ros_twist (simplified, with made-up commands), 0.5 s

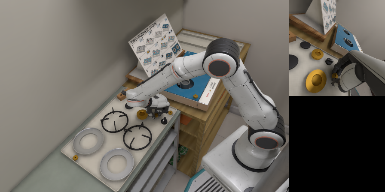R 544 163 25, 0 0 -100, 17 -99 0, 15, tips 21 47 177, 34 84 178, 8 85 178, -14 58 85, -30 58 76. Base. Camera -77 595 942, 60 -36 -71, -58 -81 -8

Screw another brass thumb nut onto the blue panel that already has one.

twist: {linear: {x: 0.001, y: -0.003, z: 0.033}, angular: {x: 0.00, y: 0.00, z: 0.00}}
gripper: {position: 0.001}
thumb: {thumb_x: 0.000, thumb_y: 0.000, thumb_z: 0.000}
index: {index_x: 0.000, index_y: 0.000, index_z: 0.000}
middle: {middle_x: 0.000, middle_y: 0.000, middle_z: 0.000}
ring: {ring_x: -0.001, ring_y: 0.005, ring_z: -0.009}
little: {little_x: -0.001, little_y: 0.003, little_z: -0.007}
cmd_vel: {linear: {x: 0.000, y: 0.000}, angular: {z: 0.000}}
